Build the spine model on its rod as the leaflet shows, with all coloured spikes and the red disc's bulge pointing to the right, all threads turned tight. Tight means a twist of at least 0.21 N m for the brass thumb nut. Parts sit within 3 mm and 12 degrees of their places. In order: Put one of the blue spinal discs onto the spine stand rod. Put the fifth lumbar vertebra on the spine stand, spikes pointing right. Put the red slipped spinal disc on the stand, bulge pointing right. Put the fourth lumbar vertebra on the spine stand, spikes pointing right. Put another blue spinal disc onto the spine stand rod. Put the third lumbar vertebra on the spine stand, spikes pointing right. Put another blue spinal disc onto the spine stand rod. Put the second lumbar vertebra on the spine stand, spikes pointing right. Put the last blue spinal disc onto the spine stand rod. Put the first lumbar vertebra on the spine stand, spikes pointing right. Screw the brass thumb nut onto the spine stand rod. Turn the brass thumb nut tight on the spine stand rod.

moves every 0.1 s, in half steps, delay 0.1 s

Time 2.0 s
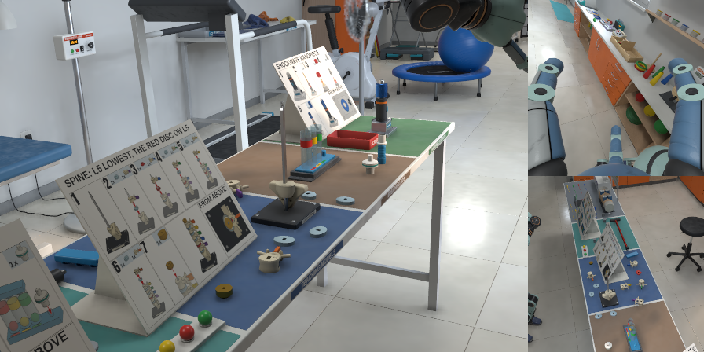C520 R613536512585526545543514411142t500418647i571541647m429541647e617471441

hold
B502499501
B507497504
B515494508
B522490512
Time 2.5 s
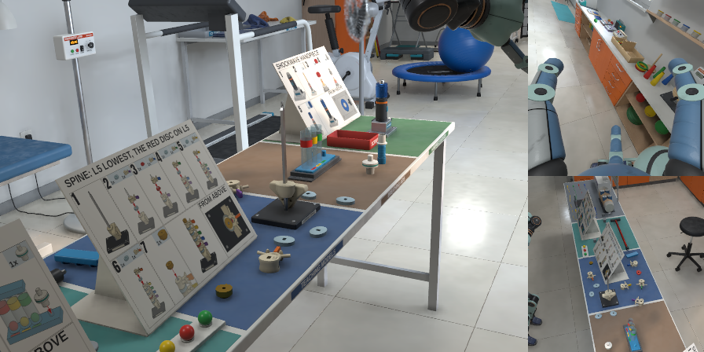C520 R612536514585526546544514411142t500418647i571541647m429541647e616471442

B529487516
B536484519
B542482522
B547480525
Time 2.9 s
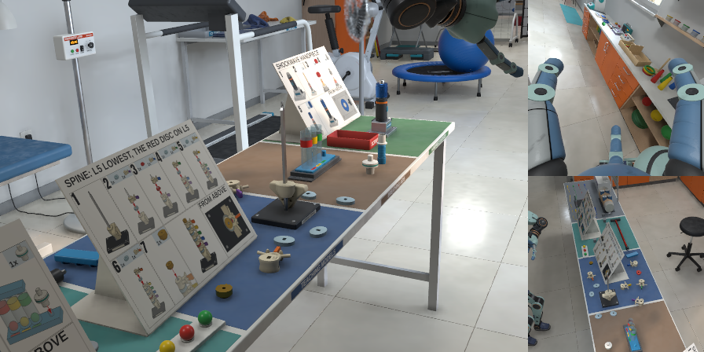C520 R605536528583526550548514414142t500418647i571541647m429541647e613471454

B551478528
B557476530
B559476531
B561475533
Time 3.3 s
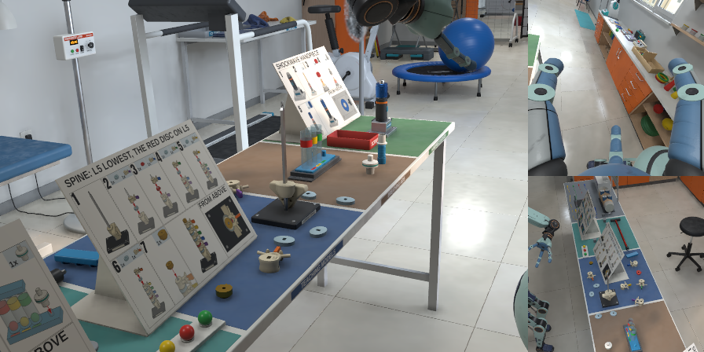C520 R590536551578526557556514418142t500418647i571541647m429541647e605471477

B563474534
B565473535
B565473535
B565473535
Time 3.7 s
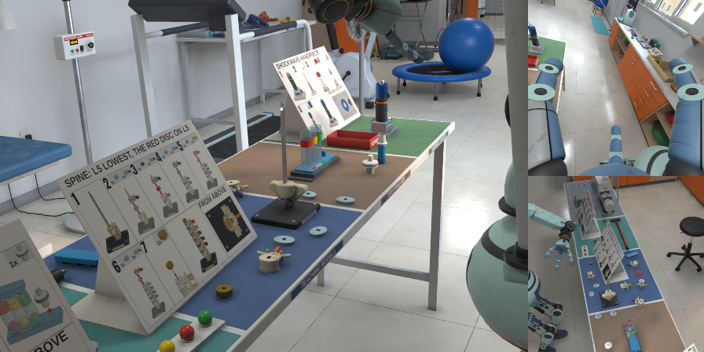C520 R571536576571526565564514424142t500418647i571541647m429541647e593471503

B563473534
B561474533
B557476530
B553478528
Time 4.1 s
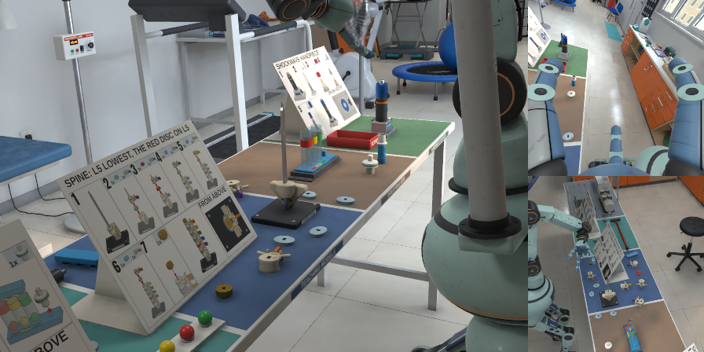C520 R549536598564526572571514431142t500418647i571541647m429541647e579471529

B547481525
B541483522
B536484520
B530486517
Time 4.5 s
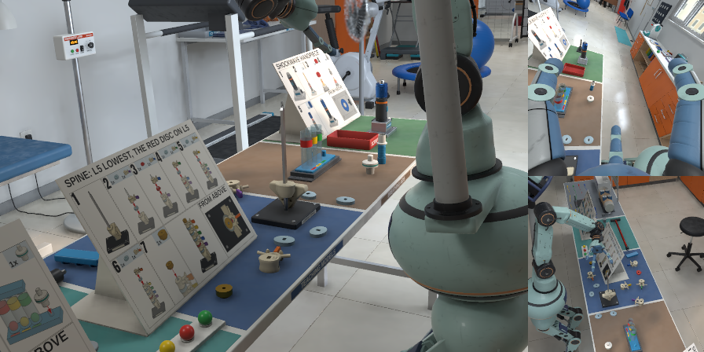C520 R531536613559526577576514437142t500418647i571541647m429541647e566471547

B523489513
B516493508
B509497504
hold
